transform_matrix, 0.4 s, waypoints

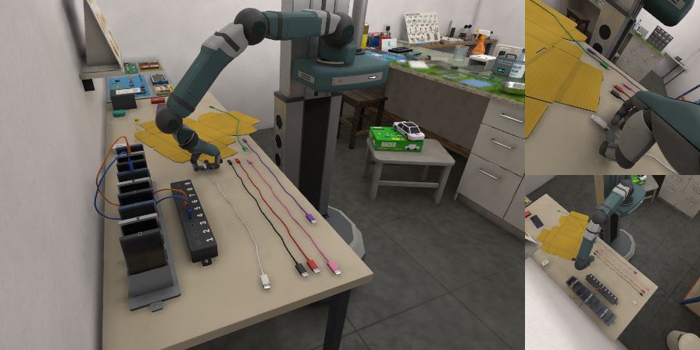R 124 -505 2, -13 -6 -99, 2 100 -7, 6, tips 18 32 106, 18 62 108, 6 43 74. Base. Camera 1076 -691 556, -79 33 -51, 38 93 0
matrix: -0.991 0.017 -0.132 0.124 0.025 0.998 -0.063 -0.505 0.130 -0.066 -0.989 0.002; gripper: 0.006; thumb: 0.018 0.032 0.106; index: 0.018 0.062 0.108; middle: 0.006 0.043 0.074
base: 0.000 0.000 0.000

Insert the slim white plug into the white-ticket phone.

matrix: -0.971 0.115 -0.209 0.122 0.126 0.991 -0.041 -0.504 0.203 -0.066 -0.977 -0.004; gripper: 0.007; thumb: 0.018 0.031 0.107
